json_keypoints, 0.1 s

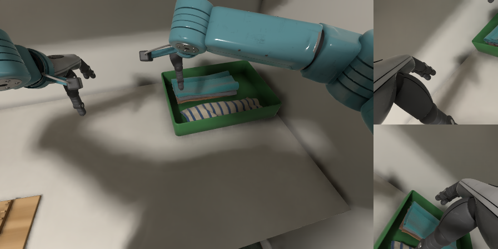R 609 23 213, 17 2 -99, 98 12 17, 96, tips 15 -12 123, 21 104 125, 4 106 125. L 516 257 212, 17 1 -99, -98 -9 -17, 96, tips 16 12 123, 21 -106 124, 4 -106 125. Base. Head 0 52. Camera 166 0 520, 62 0 -78, 0 -100 0
{"right": {"points": [588.9, 21.0, 330.8, 552.6, 15.9, 202.6, 666.0, 30.2, 222.4], "thumb": [14.8, -12.1, 123.0], "index": [21.1, 104.2, 124.7], "middle": [3.7, 105.7, 125.4]}, "left": {"points": [496.0, 255.7, 330.5, 459.5, 252.4, 202.4, 573.3, 262.5, 222.2], "thumb": [15.7, 11.9, 122.9], "index": [21.4, -105.7, 124.2], "middle": [4.1, -106.1, 125.3]}, "base": [0.0, 0.0, 0.000], "head": [0.000, 0.901]}

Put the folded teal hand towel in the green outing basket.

{"done": true}
